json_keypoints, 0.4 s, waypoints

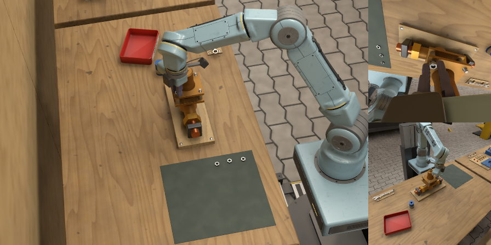R 553 -208 160, -1 0 -100, 47 -88 0, 15. Base. Camera 693 1013 1480, -8 -64 -77, -98 18 -5
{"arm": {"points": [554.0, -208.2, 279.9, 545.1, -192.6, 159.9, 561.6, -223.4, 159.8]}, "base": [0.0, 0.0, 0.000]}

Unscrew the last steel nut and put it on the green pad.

{"arm": {"points": [553.6, -210.6, 279.8, 539.9, -203.4, 159.9, 564.1, -218.3, 159.7]}}
